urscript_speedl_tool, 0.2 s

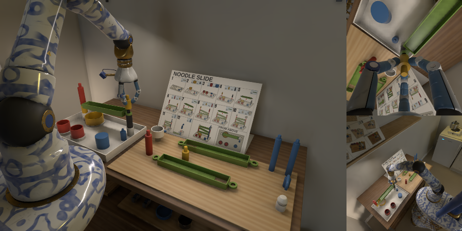R -196 374 900, -2 100 0, 35 0 94, 22, tips 0 -19 146, 16 9 146, -17 9 146. Base. Camera 554, 0 44 90, 100 0 0

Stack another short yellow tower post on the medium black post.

speedl(in_tool([0.000, 0.000, 0.023, 0.00, 0.00, 0.00]), a=5)
rq_move(243)
set_thumb([0.000, 0.000, 0.000])
set_index([0.000, 0.000, 0.000])
set_middle([0.000, 0.000, 0.000])
set_base([0.000, 0.000, 0.00])
